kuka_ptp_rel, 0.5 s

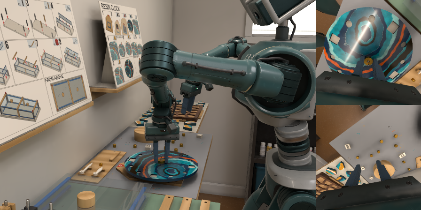R joints 118 69 -123 135 -99 77 -98, 356 -272 143, 19 -6 -98, 29 96 0, 45. L joints 102 23 -122 111 -89 61 -165, 383 77 51, 0 -1 -100, 93 37 0, 24. Torso joints 440. Base. Camera 149 1116 482, 23 -95 -22, -97 -24 2

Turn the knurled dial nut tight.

R: PTP_REL {A1 0.16, A2 0.07, A3 0.09, A4 0.02, A5 0.19, A6 0.14, A7 -0.09}
L: PTP_REL {A1 0.64, A2 -0.22, A3 -0.52, A4 0.17, A5 0.34, A6 -0.52, A7 25.67}
L: GRIP(39.0)
SET_torso({t1 -1.1})
